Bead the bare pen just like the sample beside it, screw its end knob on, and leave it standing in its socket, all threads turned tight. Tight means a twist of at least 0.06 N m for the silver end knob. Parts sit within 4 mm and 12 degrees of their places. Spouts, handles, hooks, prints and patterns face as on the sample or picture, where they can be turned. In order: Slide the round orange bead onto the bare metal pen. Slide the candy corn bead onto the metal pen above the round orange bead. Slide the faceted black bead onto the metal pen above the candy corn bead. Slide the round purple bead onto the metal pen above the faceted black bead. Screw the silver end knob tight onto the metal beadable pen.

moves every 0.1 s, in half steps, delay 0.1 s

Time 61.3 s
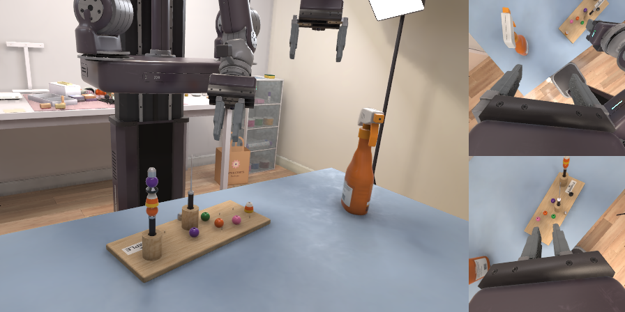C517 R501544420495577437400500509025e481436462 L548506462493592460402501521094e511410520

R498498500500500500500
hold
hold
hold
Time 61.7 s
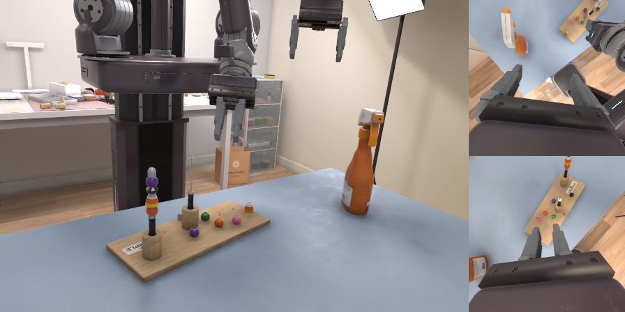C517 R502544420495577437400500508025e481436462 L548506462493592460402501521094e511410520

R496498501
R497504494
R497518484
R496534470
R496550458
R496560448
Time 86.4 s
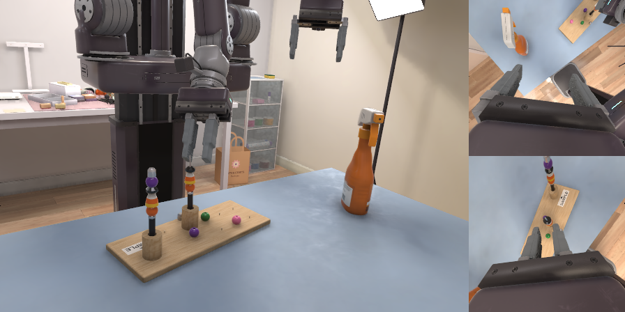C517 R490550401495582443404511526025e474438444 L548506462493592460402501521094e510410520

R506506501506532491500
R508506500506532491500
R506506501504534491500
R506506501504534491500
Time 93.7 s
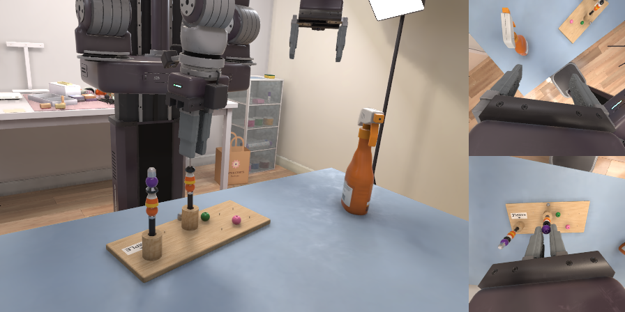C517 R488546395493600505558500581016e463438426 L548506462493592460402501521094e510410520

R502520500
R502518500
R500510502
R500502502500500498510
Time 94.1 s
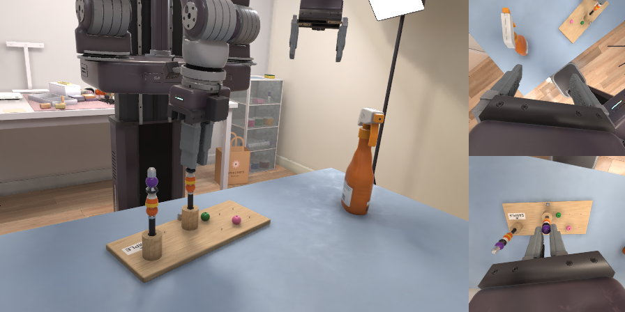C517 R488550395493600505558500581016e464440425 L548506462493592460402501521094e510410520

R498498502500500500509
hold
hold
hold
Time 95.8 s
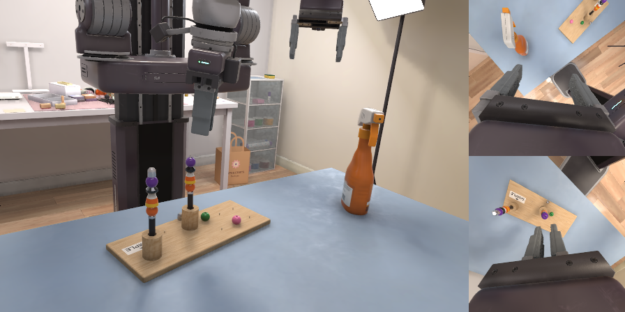C517 R491535396491599509509492599017e462434429 L548506462493592460402501521094e510410520

R488486513506464497500
R490488512506464497500
R490492512503464495500
R490494512503464495500
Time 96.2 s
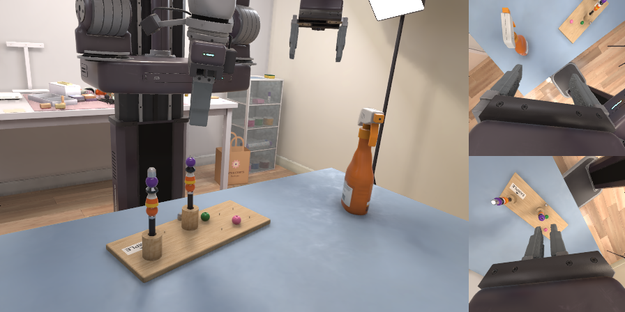C517 R488532398491599509481489597017e460431431 L548506462493592460402501521094e510410520

R490496512503464495500
R490500512503464495500
R490502510503464495500
R490504510503466495500
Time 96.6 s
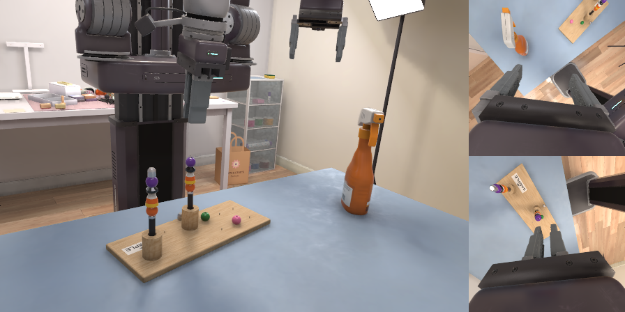C517 R487532401492599509454488588017e458429433 L548506462493592460402501521094e510410520

R490508510501466496500
R490510510501464496500
R492512510501464496500
R492514510501464496500
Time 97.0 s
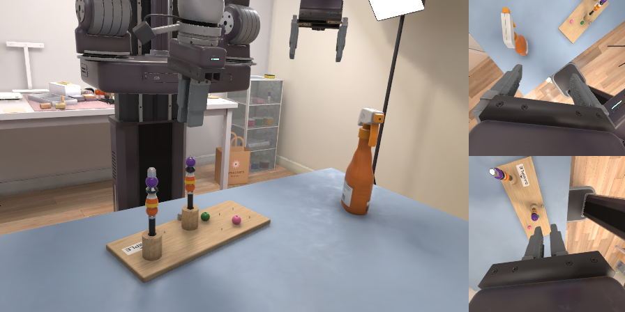C517 R485534403493599509431489572017e458428433 L548506462493592460402501521094e510410520

R492518510501464496500
R491520508501464496500
R491524508501464496500
R491526508501464494500e508504488 Le500502500
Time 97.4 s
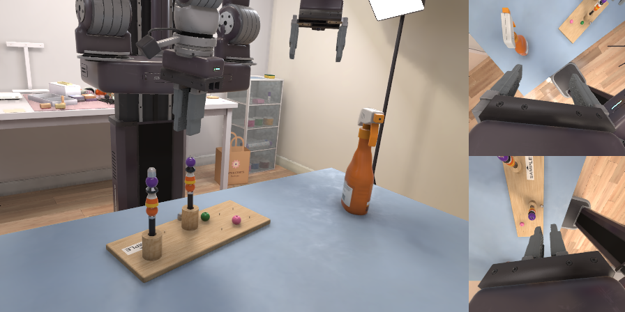C517 R483539404493599508414490550017e458429433 L548506462493592460402501521094e510410520

R489528508499464494500
R491530508499466494500
R492534510499464496500
R491536508499464496500
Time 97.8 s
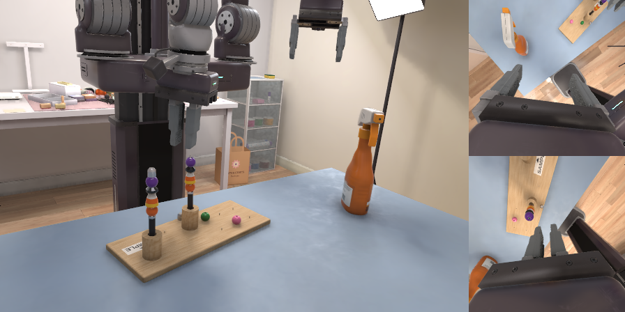C517 R482546406495600506403494524017e460431431 L548506462493592460402501521094e510410520

R491538508499464496500
R491540508499464494500
R493544507497464494500
R493546507497464496500
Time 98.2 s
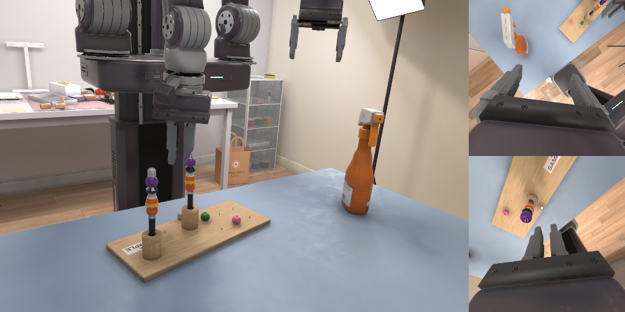C517 R480555407497600504400497496017e462436428 L548506462493592460402501521094e510410520

R493550507497464496500
R493550505497466494500
R493550505497466494500
R493546505497468496500
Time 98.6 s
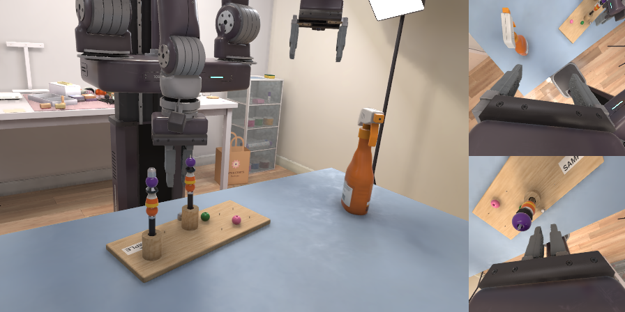C517 R479567408499600502405499469017e465443424 L548506462493592460402501521094e510410520

R495536505497476496500
R496522503498486498500
R496510503498494498500
hold
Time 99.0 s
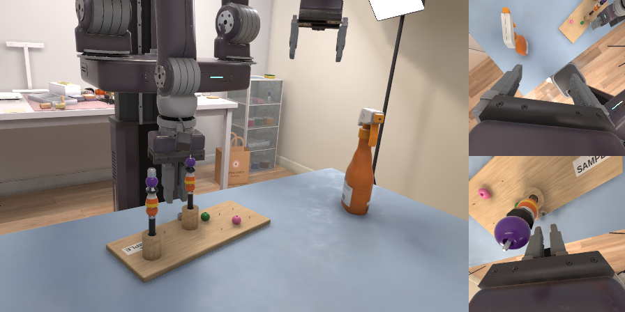C517 R479574408500600500411500454017e467450421 L548506462493592460402501521094e510410520

R498498502500500500500
hold
hold
R503508493
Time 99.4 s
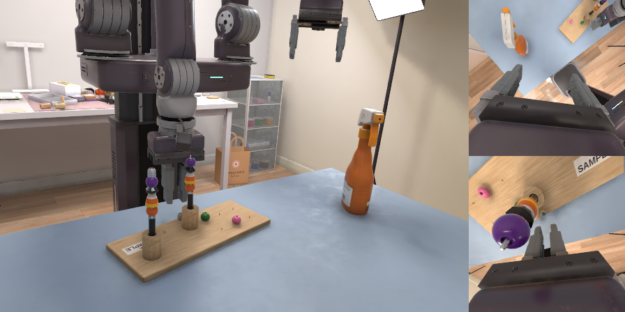C517 R479574409500600500411500454017e467450421 L548506462493592460402501521094e510410520

R508516486
R509520484
R509520484
R506518487
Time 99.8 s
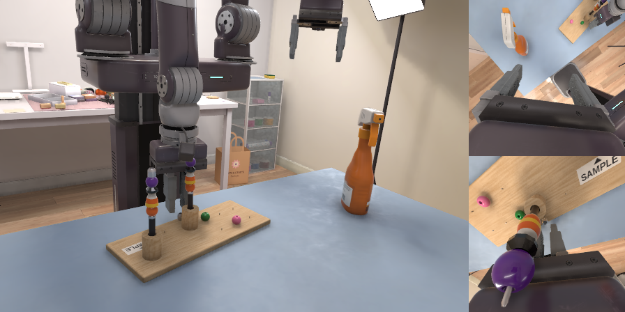C517 R481578405500600500411500454017e469455419 L548506462493592460402501521094e510410520

R504510491
R501504496
hold
hold
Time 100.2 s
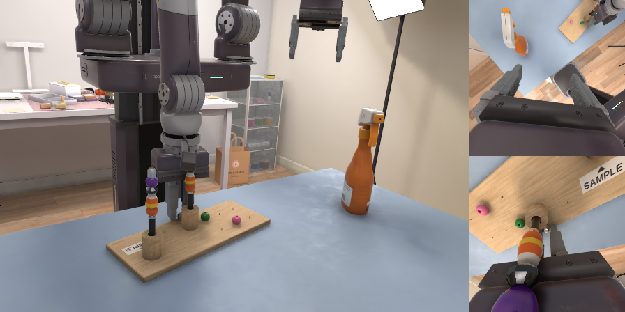C517 R481580404500600500411500454017e469457418 L548506462493592460402501521094e510410520

R498498500500500500490
hold
R500498502
hold
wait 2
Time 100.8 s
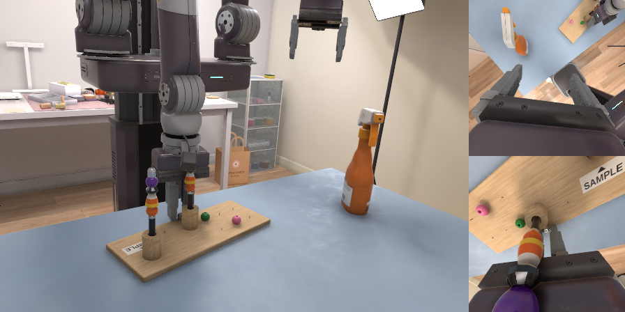C517 R482580404500600500411500454010e469457418 L548506462493592460402501521094e510410520

R498498500
R498498500500500500496
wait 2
L500500502500502498500
L504508501502512489500
L513520502507532474500
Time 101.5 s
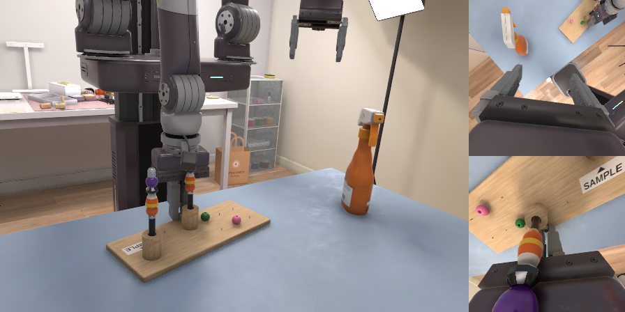C517 R481580404500600500411500454011e469457418 L548506462493592460402502521094e510410520

L524530495512554455500
L531534482512578438500
L531532459514602424500
L519522431509622413500
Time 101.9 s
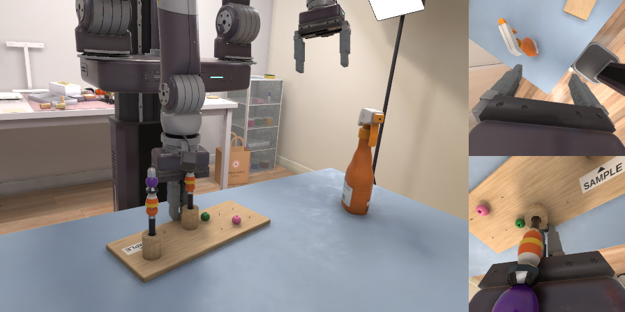C517 R481580404500600500411500454011e469457418 L554513459512594468431531566094e513412514

L492508396502642408500
L448496370496652407500
L397490361485652411500
L353486372473642424500
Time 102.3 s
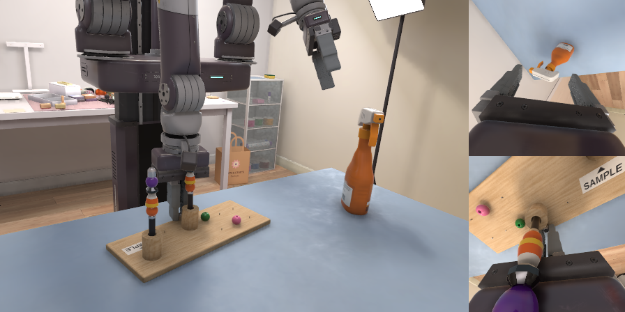C517 R481580404500600500411500454011e469457418 L549515435527578444550539578094e512417505

L328484403466628439500
L329484440461608455500
L346484471459588469500
L368482491464570481500
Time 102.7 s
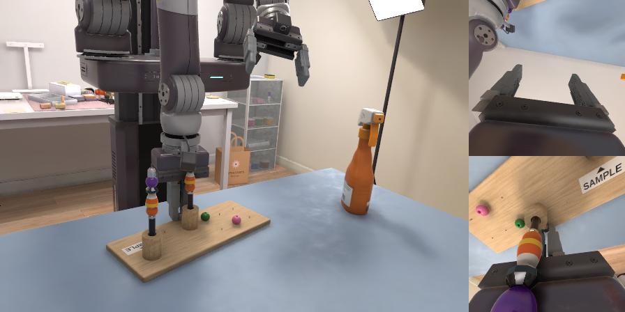C517 R481580403500600500411500454011e469457418 L514512416492554416599512499094e509422497

L401484503471552489500
L436488506480532494500
L469492506489516498500
hold
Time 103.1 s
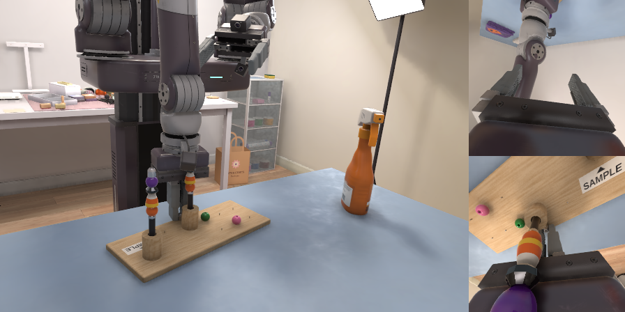C517 R481580403500600500411500454011e469457418 L495510416468540414594500466094e508424494

hold
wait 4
L498498502
L499498504
hold
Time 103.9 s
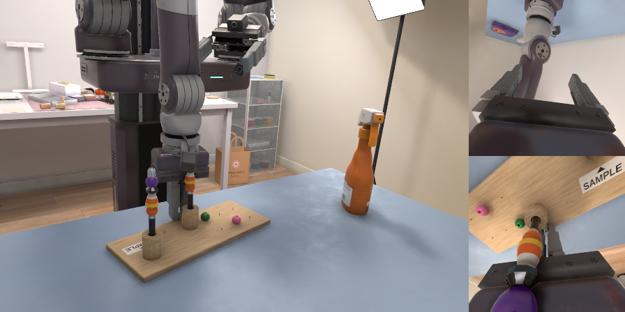C517 R481580403500600500411500454011e469457418 L494510416467539414593500464094e508424494

L498498502
hold
R498496502 L498498502500500500460
R500482502 L498498502500500500460
R500462502 L498498502500500500460
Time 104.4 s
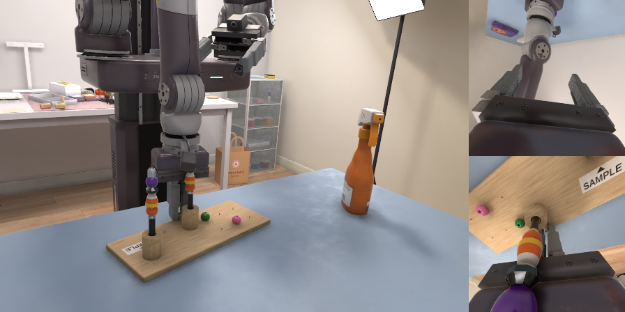C517 R481580404500600500411500454011e469456418 L494510416467539414593500464070e508424495

R500438500 L500498502500500500470
R500420500500502500500
R502408500500508500500
R506406499500510500500
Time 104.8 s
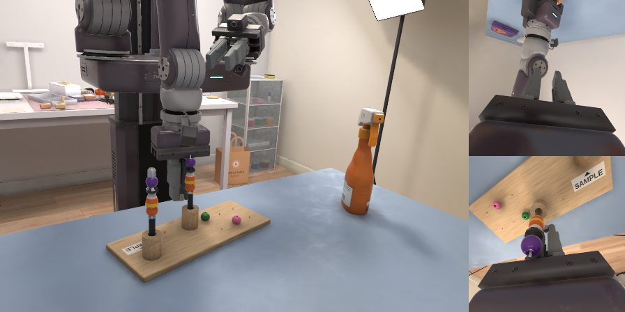C517 R481567403500600500411500454011e465446422 L494510416467539414593500464026e508424494

R513412495500514502500 L498498502
R517422493502518502500
R517444493502516500500
R513464495500512500500 L500500502500500498500
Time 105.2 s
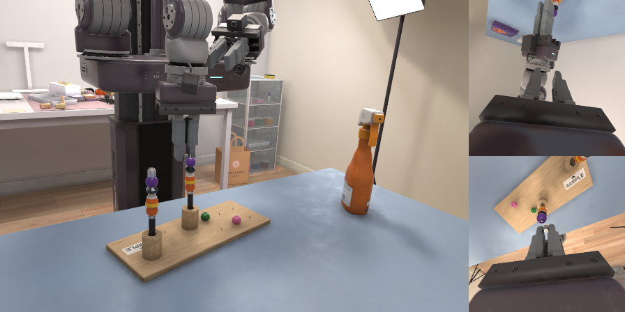C517 R484547402500600500406500466011e460431431 L494510416467539414593500464026e508424494

R508482498 L502512502499504494500
R502494500500502500500 L502526502500508490500
L504548499499512484500
L505568495498514480500
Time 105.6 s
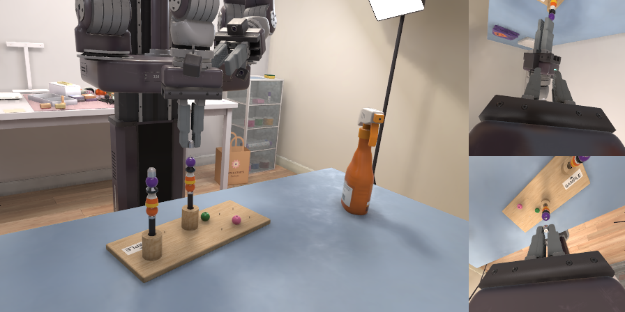C517 R485544402500600500405500469011e459430431 L495513416466541415592496461026e509426492

L502584489500512488500
L497592486502508500500
L495594485503504506500
L493592483502500510500
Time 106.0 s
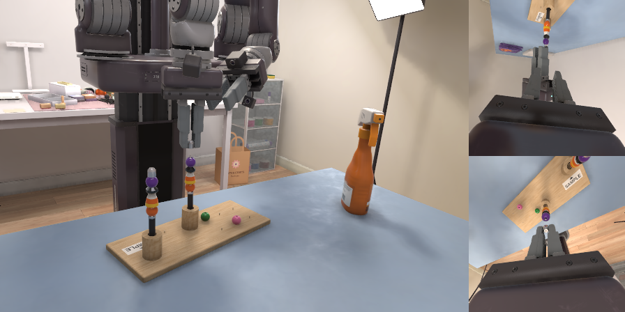C517 R485544402500600500405500469011e459430431 L495533413461543419588490453026e514444475

L490592482500498510500
L488590480500498510500
L488584480502500508500
L488574482500500508500
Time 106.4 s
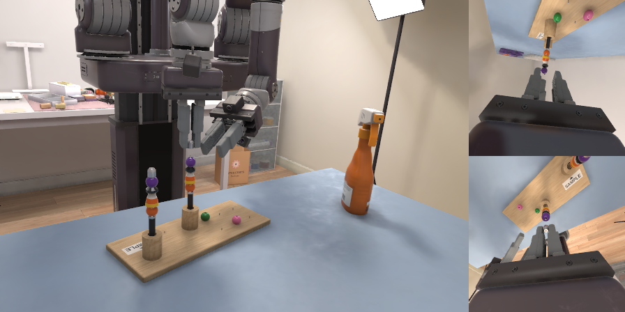C517 R485544402500600500405500469011e459430431 L493551408458541419588496453026e515460467

L491554487499498506500
L495534493
L497516496
hold
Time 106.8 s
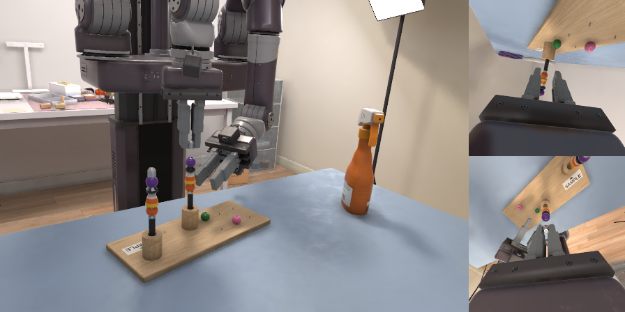C517 R485544401500600500405500469011e459430432 L491564405457539419588499453026e515474462

hold
hold
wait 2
R501498504
hold
